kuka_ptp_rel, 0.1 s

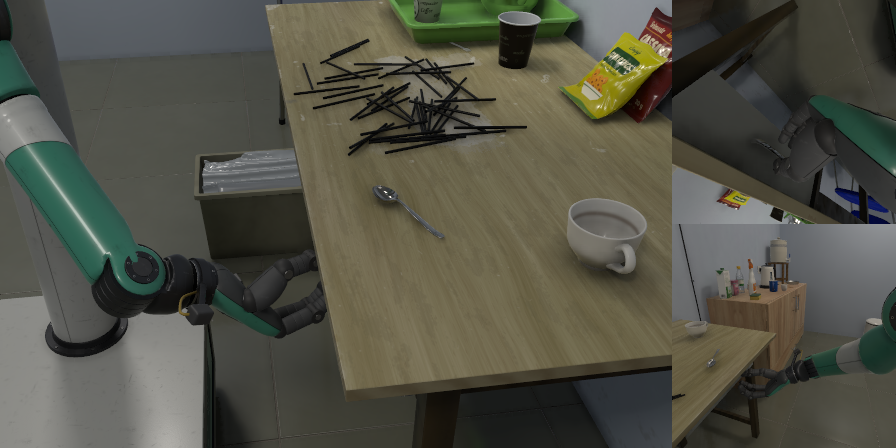R joints -42 -2 53 82 -59 58, 218 435 662, -35 91 21, -8 20 -98, 29, tips 22 33 153, 30 83 155, 6 83 154. Camera 965 336 1255, -82 12 -56, 15 99 0

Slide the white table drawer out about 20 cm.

PTP_REL {A1 -1.08, A2 0.92, A3 -0.92, A4 0.61, A5 0.83, A6 0.12}
GRIP(29.9)
